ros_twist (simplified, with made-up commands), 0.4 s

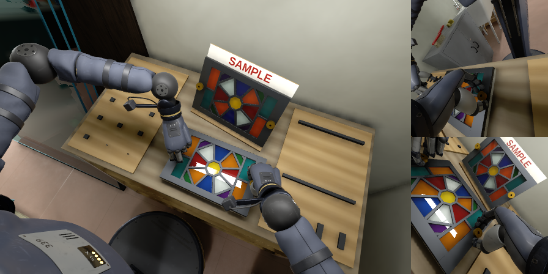R 466 -219 44, -1 0 -100, 86 51 -1, 27, tips 14 25 124, 24 67 125, 6 67 125, -10 43 56, -22 41 51. L 427 41 45, 0 0 -100, 70 71 0, 27, tips 16 -25 125, 24 -67 125, 6 -67 125, -10 -43 56, -22 -42 51. Base. Camera 270 -194 708, 34 25 -91, 54 -84 -3

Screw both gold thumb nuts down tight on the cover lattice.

right_twist: {linear: {x: -0.001, y: 0.000, z: 0.000}, angular: {x: 0.01, y: -0.01, z: 1.29}}
right_gripper: {position: 0.030}
right_thumb: {thumb_x: 0.002, thumb_y: 0.001, thumb_z: 0.000}
right_index: {index_x: 0.000, index_y: 0.000, index_z: 0.000}
right_middle: {middle_x: 0.000, middle_y: 0.000, middle_z: 0.000}
right_ring: {ring_x: 0.000, ring_y: -0.002, ring_z: 0.012}
right_little: {little_x: 0.002, little_y: -0.007, little_z: 0.014}
left_twist: {linear: {x: 0.000, y: -0.001, z: 0.001}, angular: {x: 0.00, y: 0.00, z: 1.29}}
left_gripper: {position: 0.030}
left_thumb: {thumb_x: -0.002, thumb_y: -0.003, thumb_z: 0.000}
left_index: {index_x: 0.000, index_y: 0.000, index_z: 0.000}
left_middle: {middle_x: 0.003, middle_y: -0.002, middle_z: 0.000}
left_ring: {ring_x: 0.000, ring_y: 0.004, ring_z: 0.012}
left_little: {little_x: 0.002, little_y: 0.003, little_z: 0.009}
cmd_vel: {linear: {x: 0.000, y: 0.000}, angular: {z: 0.000}}
